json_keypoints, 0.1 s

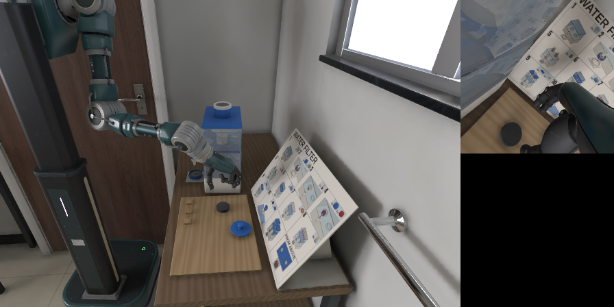R -138 -566 114, 0 0 -100, 23 -97 0, 59, tips 15 10 124, 24 84 125, 6 84 125, -10 40 66, -21 39 60. Base. Camera -847 -606 628, 87 2 -49, 2 -100 0
{"arm": {"points": [-137.9, -565.4, 233.5, -147.2, -527.0, 113.5, -128.6, -604.1, 113.6], "thumb": [14.7, 9.8, 124.4], "index": [23.8, 84.5, 125.4], "middle": [6.4, 83.9, 125.0], "ring": [-9.7, 40.2, 66.5], "little": [-20.8, 38.8, 59.7]}, "base": [0.0, 0.0, 0.000]}

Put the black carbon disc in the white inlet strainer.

{"arm": {"points": [-136.8, -565.4, 205.9, -146.3, -527.1, 85.7, -127.7, -604.7, 86.0], "thumb": [14.8, 9.5, 124.4], "index": [23.7, 84.7, 125.4], "middle": [6.5, 83.4, 125.3], "ring": [-9.8, 40.2, 66.6], "little": [-20.5, 38.8, 59.7]}, "base": [0.1, 0.1, 0.000]}
